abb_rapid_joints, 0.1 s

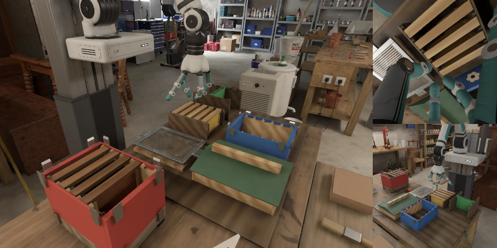R joints 0 25 125 -3 29 9, 483 -5 171, 1 -2 -100, 99 -11 2, 27, tips 0 -21 146, 111 -36 131, 13 17 146, -13 17 146, -112 -37 130. Torso joints 806. Base. Camera 814 -729 467, -40 79 -47, 89 45 1
MoveAbsJ [0.0,25.2,125.3,-2.8,28.7,8.6], vmax, fine, tool0;
g_MoveTo 27.4;
Set_thumb [0.0,-21.5,146.5];
Set_index [111.4,-36.2,130.6];
Set_middle [13.2,17.3,146.2];
Set_ring [-13.2,17.4,146.3];
Set_little [-111.8,-36.5,130.2];
Set_torso [805.7];
Set_base [0.0,0.0,0.0];

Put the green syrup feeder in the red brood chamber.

MoveAbsJ [-7.1,26.8,123.8,-2.1,28.6,15.0], vmax, fine, tool0;
g_MoveTo 27.5;
Set_thumb [0.0,-21.8,146.5];
Set_index [112.8,-36.6,129.2];
Set_middle [13.0,17.3,146.2];
Set_ring [-13.0,17.3,146.3];
Set_little [-113.2,-36.9,128.6];
Set_base [-0.1,0.2,0.0];
